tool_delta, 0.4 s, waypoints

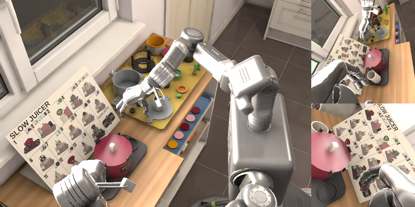R -79 982 849, -2 99 10, -99 -1 -13, 68, tips 15 5 125, 24 88 126, 6 88 125, -10 40 66, -21 39 60. L -146 805 429, 0 100 1, 7 1 -100, 30, tips 15 -25 124, 24 -69 125, 6 -69 125, -10 -40 66, -21 -39 60. Base. Camera 1957, 0 74 68, 100 0 0

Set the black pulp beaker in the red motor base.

R368415525501503501501t500500500i500500500m500500500l500500500 L500499500500500500501t500500500i500500500m501500500r500500501l500500500 B500500500
